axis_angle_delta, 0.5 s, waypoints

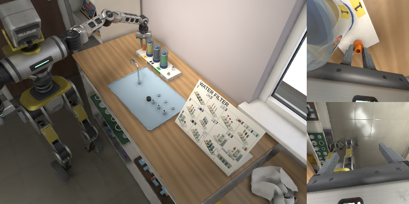R 288 -283 298, 0 0 -100, 0 -100 0, 110. L 52 778 70, 0 0 -100, -82 -57 0, 25. Base. Camera 1129 -305 1111, -45 50 -74, 74 67 0

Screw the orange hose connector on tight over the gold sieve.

right position: 0.0 0.0 0.0
left position: -0.2 -0.2 0.0; rotation: 0.00 0.00 1.00 35.5; gripper: 2.4
base: 0.0 0.0 0.0
